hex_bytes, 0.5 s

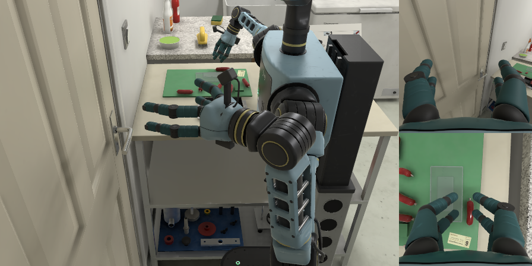R 82 725 1696, -46 89 -4, -6 1 100, 25, tips 19 -21 131, 19 20 131, -19 21 131, -19 -21 131. L -44 344 591, -77 7 64, 64 5 77, 112, tips 19 66 131, 19 -66 131, -19 -66 131, -19 66 131. Base. Camera 817, -1 57 82, 100 1 0

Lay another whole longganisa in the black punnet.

7D38337F67F77FB83BC75800800800800800800800800800800800800801803802800800800000800800800800800800800800800800800800800800800
